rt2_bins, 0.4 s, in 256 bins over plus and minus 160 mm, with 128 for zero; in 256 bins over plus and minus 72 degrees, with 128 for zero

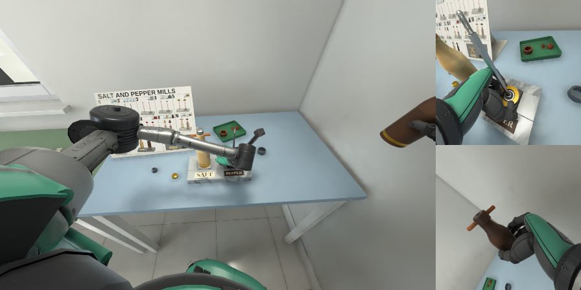R 486 -268 352, 70 70 -14, 71 -70 0, 47, tips 15 14 124, 21 75 125, 5 75 125, -13 73 122, -28 90 109. L 503 130 47, 35 -14 -93, -37 -93 0, 23, tips 17 -20 107, 16 -73 108, 7 -43 72, -10 -39 62, -22 -40 55. Base. Head 21 40. Camera 113 31 530, 66 28 -70, 36 -93 -3

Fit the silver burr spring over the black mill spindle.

0 128 128 128 128 128 128 171 128 128 128 128 128 128 128 128 128 128 128 128 128 128 128 125 129 151 128 128 128 192 128 128 128 128 128 128 128 128 128 128 128 129 128 128 130 128 128 128 128 128
